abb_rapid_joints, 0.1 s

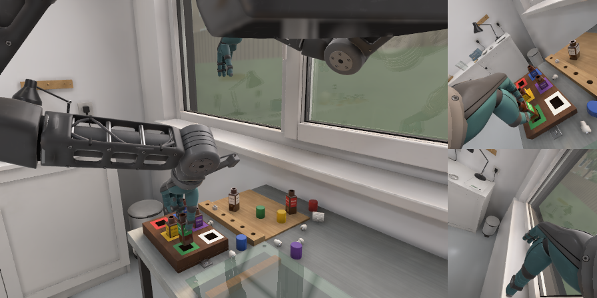R joints 58 8 -43 79 20 -90 39, 672 -45 420, 0 0 -100, 100 1 0, 96, tips 15 -12 123, 21 106 124, 4 106 125, -13 107 122. L joints 12 51 -80 125 -16 -84 104, 274 175 97, 0 0 -100, -94 -34 0, 11, tips 16 -29 124, 16 -65 125, 7 -45 62, -11 -43 55. Torso joints 491. Camera -325 234 432, 93 -25 -27, -26 -96 -3
T_ROB_R: MoveAbsJ [58.1,8.3,-42.7,79.1,20.3,-89.7,38.8], vmax, fine, tool0;
T_ROB_R: g_MoveTo 96.0;
T_ROB_R: Set_thumb [15.0,-12.0,123.1];
T_ROB_R: Set_index [21.1,105.7,124.2];
T_ROB_R: Set_middle [4.0,106.3,125.3];
T_ROB_R: Set_ring [-12.5,106.7,121.6];
T_ROB_L: MoveAbsJ [12.0,50.5,-79.9,124.6,-16.5,-84.5,104.4], vmax, fine, tool0;
T_ROB_L: g_MoveTo 11.1;
T_ROB_L: Set_thumb [15.6,-29.0,123.9];
T_ROB_L: Set_index [15.7,-64.7,125.2];
T_ROB_L: Set_middle [6.6,-45.5,62.5];
T_ROB_L: Set_ring [-10.7,-42.9,55.3];
Set_torso [491.1];

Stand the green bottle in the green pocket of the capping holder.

T_ROB_L: MoveAbsJ [12.2,49.7,-79.9,124.2,-16.2,-85.6,103.5], vmax, fine, tool0;
T_ROB_L: g_MoveTo 0.0;
T_ROB_L: Set_thumb [17.1,-42.9,119.9];
T_ROB_L: Set_index [17.6,-50.8,121.2];
T_ROB_L: Set_middle [6.6,-45.6,62.5];
T_ROB_L: Set_ring [-10.8,-42.9,55.2];
